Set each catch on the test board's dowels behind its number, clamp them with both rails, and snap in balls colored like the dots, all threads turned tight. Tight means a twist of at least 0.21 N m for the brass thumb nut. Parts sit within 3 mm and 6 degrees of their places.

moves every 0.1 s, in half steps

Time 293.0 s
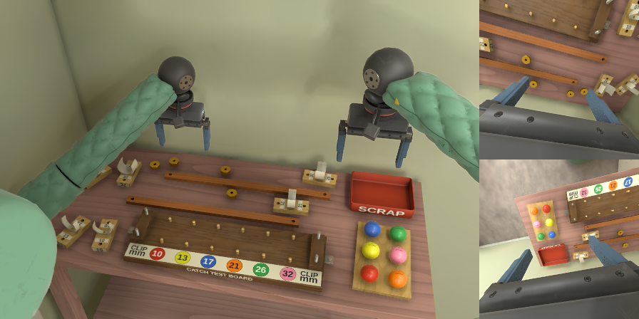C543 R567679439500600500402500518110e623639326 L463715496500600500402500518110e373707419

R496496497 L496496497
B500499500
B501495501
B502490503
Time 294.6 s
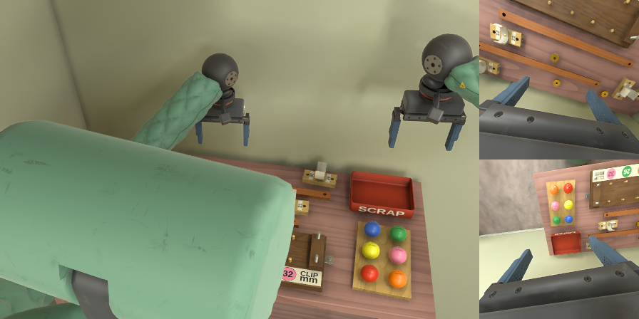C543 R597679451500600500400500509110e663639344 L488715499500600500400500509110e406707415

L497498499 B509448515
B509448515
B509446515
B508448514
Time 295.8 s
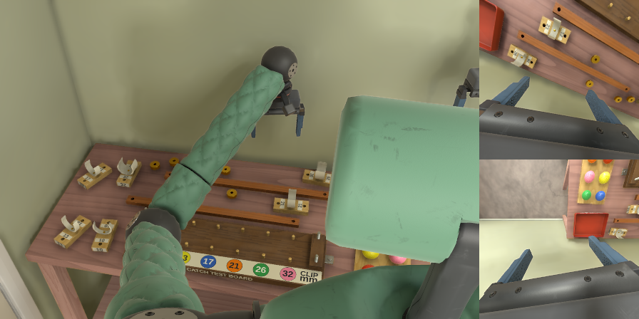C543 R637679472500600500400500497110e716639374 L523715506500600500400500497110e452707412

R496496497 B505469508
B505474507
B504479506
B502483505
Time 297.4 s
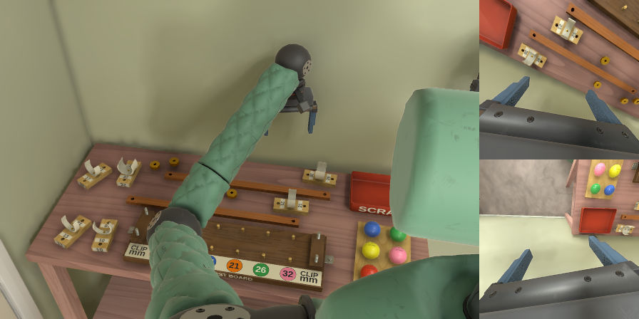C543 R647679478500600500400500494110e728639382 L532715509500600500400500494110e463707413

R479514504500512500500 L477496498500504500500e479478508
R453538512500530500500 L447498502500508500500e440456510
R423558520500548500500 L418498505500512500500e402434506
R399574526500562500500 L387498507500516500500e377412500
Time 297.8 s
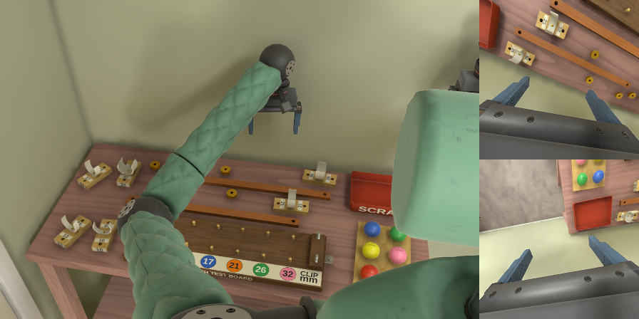C543 R635689482500600499402500521110e724642389 L519715510499600500400499501110e449699413

R388578531502572499500 L371496506499520498500e373402492
R387580529502576499500 L364496505501520497500e396428480
R387580529502576499460 L368494503501520497500e427464474
R390582530500576500460 L370496504500520500500e442478473
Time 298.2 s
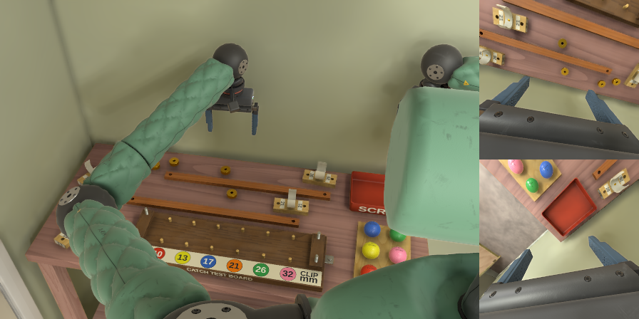C543 R613705488501600500424501565110e709651405 L494715511500600500401500514110e423685408

R390582530501574502460 L371496506500520500460
R388582531503574501461 L369496507500520500460
R382584532502576499500 L364496505500520500460
R385580533502576499500 L366498504500520500469
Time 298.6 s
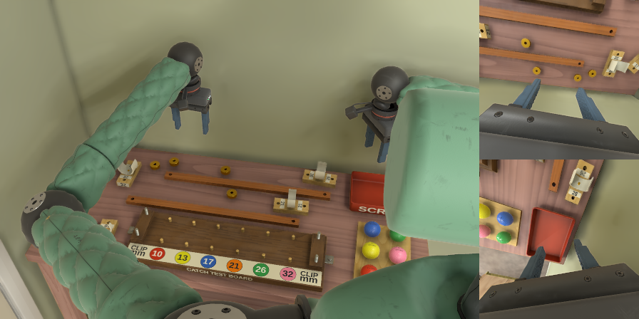C543 R586726496501600499476501597056e690663418 L463715513500600500405500531070e410680400

R385582530503576501500 L364500505500520500500
R398576528503568501500 L367510506500520500500e472478485
R414568525500558500500 L369522507500520500500
R445544516501538502500 L371544506501520502500
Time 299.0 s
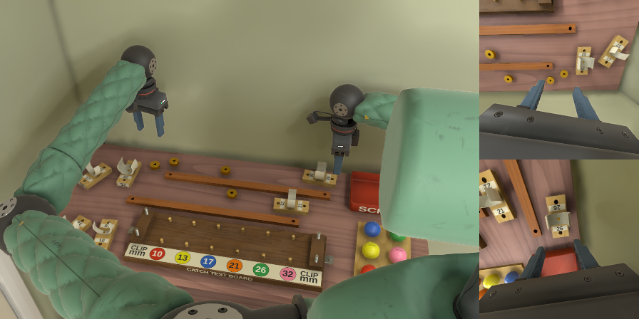C543 R565742503501600499523501597056e670674427 L433719516501600500411501545056e401676393

R472524507503520501500 L371564506501520502500
R495504503503508501500 L376574506500520500500
R501500497 L373576505501520502500
L386572503503518501500e518506518
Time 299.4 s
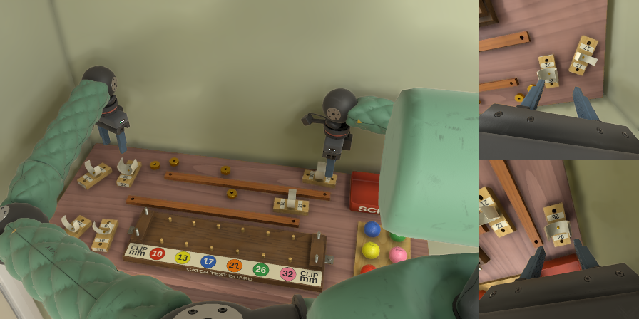C543 R563744503500600500528500596056e666676428 L406736517501600499418501558056e398677390

L405564502503516501500
L441540502501510502500
L473520500
L493504499
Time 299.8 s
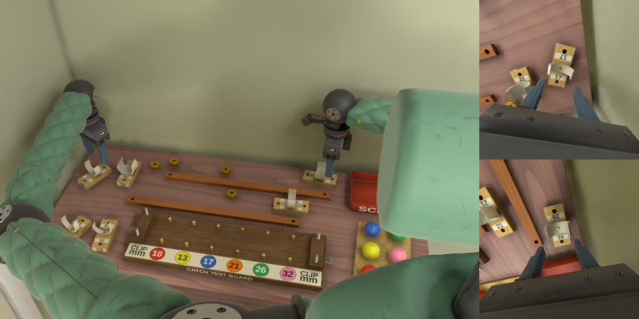C543 R563744503500600500528500596056e666676428 L394744518500600500422501562056e399678390

R504496498
hold
hold
hold
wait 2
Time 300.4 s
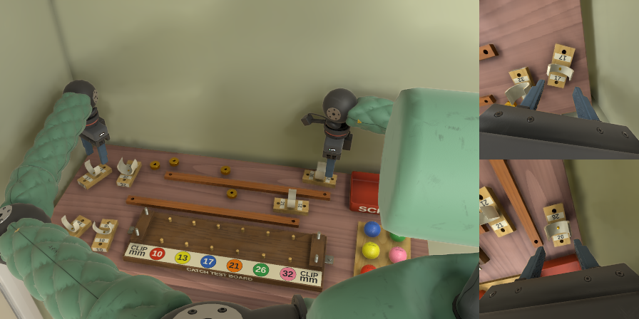C543 R563744503500600500528500596056e666676428 L394744518500600500422500562056e399678390

L505494497
R504494496 L506492495
L504492496
hold
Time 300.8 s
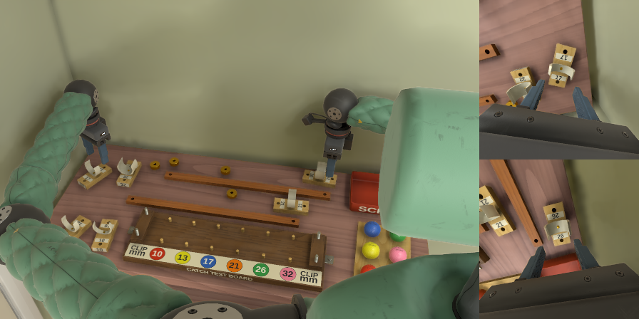C543 R564743503500600500528500596056e666676428 L394744518500600500422500562056e398678390

hold
hold
R506504499 L506502499
R510512502 L508508503
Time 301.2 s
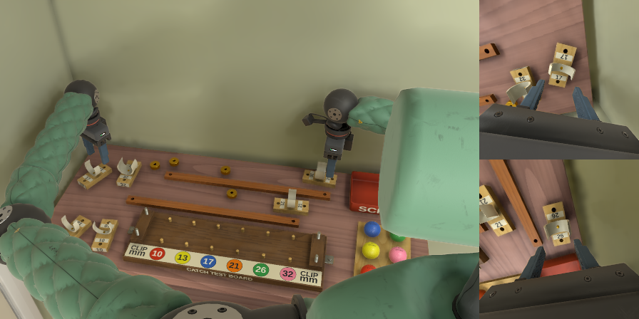C543 R564744503500600500528500596056e666676428 L395745518500600500422500562056e399678390

R512528501 L510524502500502500500
R509540500 L510538502
R506548499 L507546501
R504544500 L502542499
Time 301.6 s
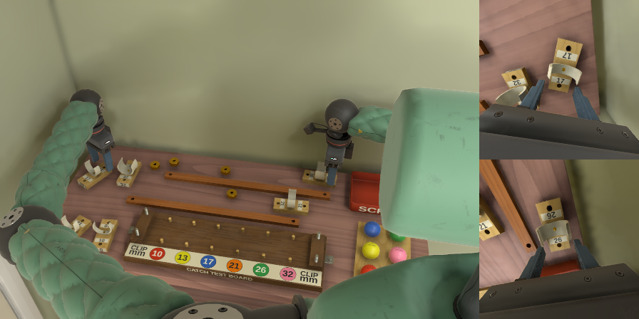C543 R566754504500600500528500596056e666680427 L396754519500600499422501563056e402681392

R504534498 L501530497
R501518497500500500500 L503516496
R501506497 L503506496
L503500496
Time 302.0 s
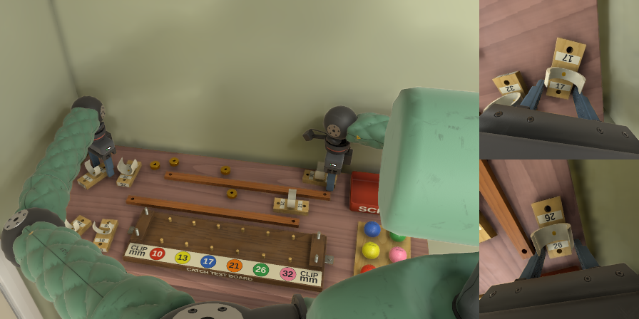C543 R566758504500600500528500596056e665682426 L396758519500600500422500563056e403684392

hold
R502498499500500500476 L504496498502500499476
hold
hold
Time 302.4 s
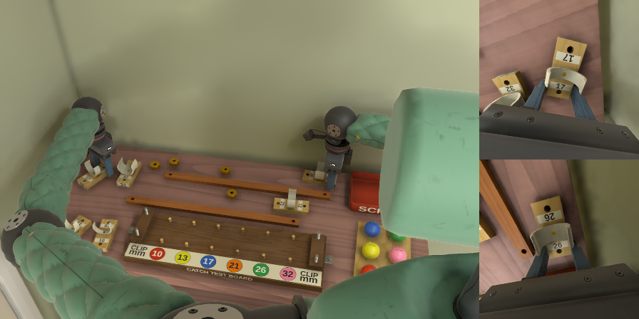C543 R566758504500600500528500596041e665682426 L396758519501600500422500563041e403684392

hold
hold
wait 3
L501482497
L503464496
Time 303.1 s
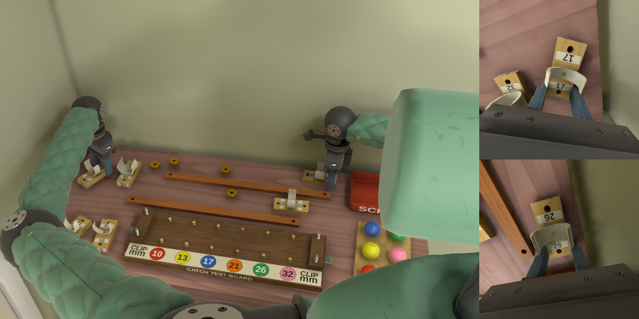C543 R566758504500600500528500596041e665682426 L396756519501600500422500563041e403684392

L503434496
L506414495e500468518
L522422482500496500500
L546448466500492500500
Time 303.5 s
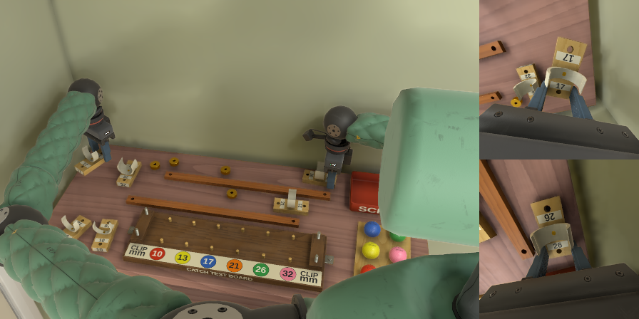C543 R566758504500600500528500596041e665682426 L399742517500600501421500561041e398678389

L574476446498488501500
L596488432499486498500
L609496423499484498500
L612498420499482498500e490524471
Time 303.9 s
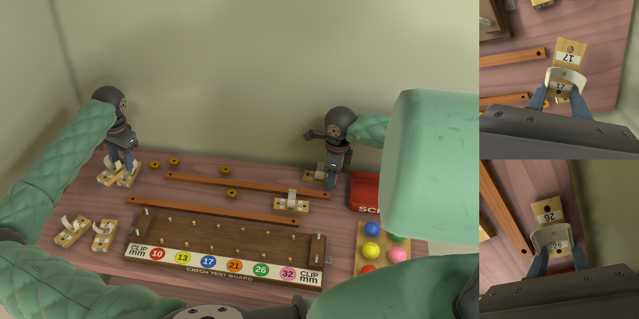C543 R566758504500600500528500596041e665682426 L416740504500600501416499554041e391682378

L616498418499482498500e494520479
L614498419497482499500
L615498421497482499500
L617498417499482498500
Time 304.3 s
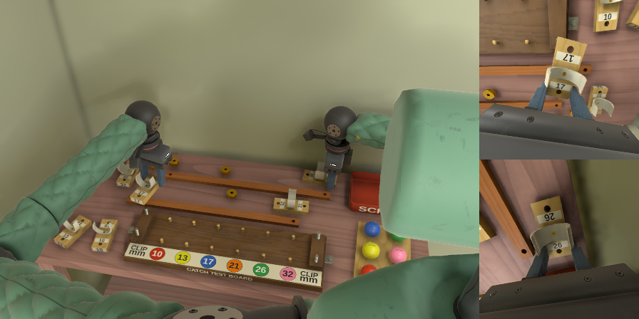C543 R566758504500600500528500596041e665682426 L443740485500600501409500541041e387685371

L614498419499482498500
L616500418499482498500
L616502418499482498500
L614508419497482499500
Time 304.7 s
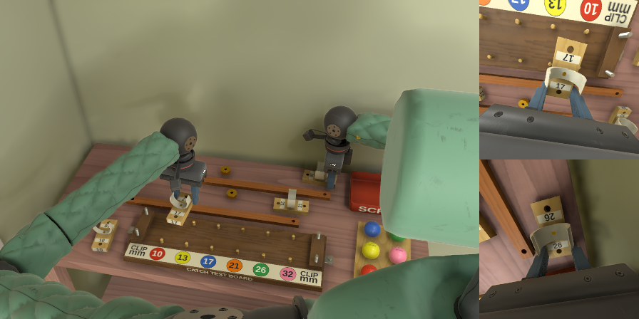C543 R566758504500600500528500596041e664682426 L464740470500600501405500530041e388691368

L602524427498484501500e529538510
L590538438500488500500e529538510
L558534460499492498500
L531522478499496498500
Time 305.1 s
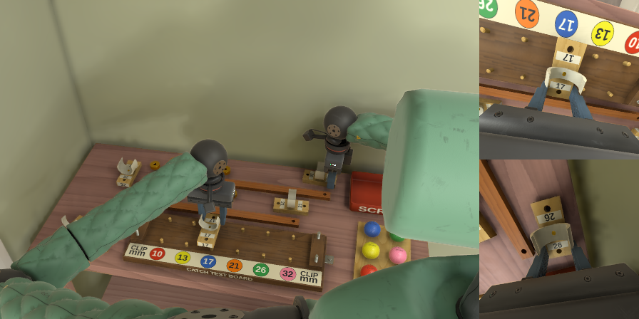C543 R566758504500600500528500596041e664682426 L481747458500600500402500521041e392698368

L513508491500498500500
L504500496
hold
hold
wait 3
